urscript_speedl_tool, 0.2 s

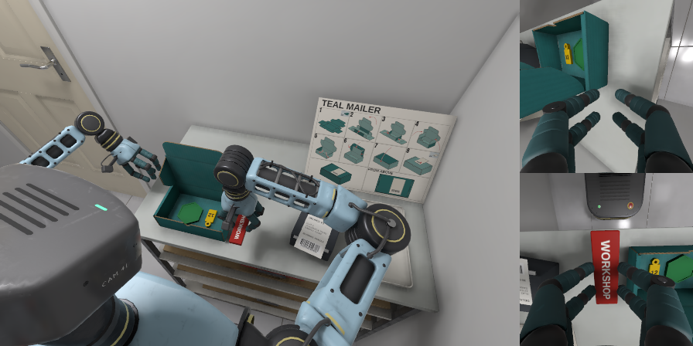R -56 624 343, 1 100 -1, -96 1 27, 28, tips 19 -23 130, 19 22 130, -19 22 130, -19 -22 130. L -358 651 533, 56 82 -14, -79 58 20, 20, tips 19 19 131, 19 -17 130, -19 -16 130, -19 17 130. Base. Camera 1548, -1 78 63, 100 1 0

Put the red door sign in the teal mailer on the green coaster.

speedl(in_tool([-0.012, 0.241, 0.014, 0.00, 0.00, 0.00]), a=5) # right
rq_move(224) # right
set_thumb([0.000, 0.000, 0.000]) # right
set_index([0.000, 0.000, 0.000]) # right
set_middle([0.000, 0.000, 0.000]) # right
set_ring([0.000, 0.000, 0.000]) # right
speedl(in_tool([-0.016, 0.002, 0.015, 0.00, 0.00, 0.00]), a=5) # left
rq_move(215) # left
set_thumb([0.000, 0.000, 0.000]) # left
set_index([0.000, -0.006, 0.002]) # left
set_middle([0.000, 0.000, 0.000]) # left
set_ring([0.000, 0.000, 0.000]) # left
set_base([0.000, 0.000, 0.00])
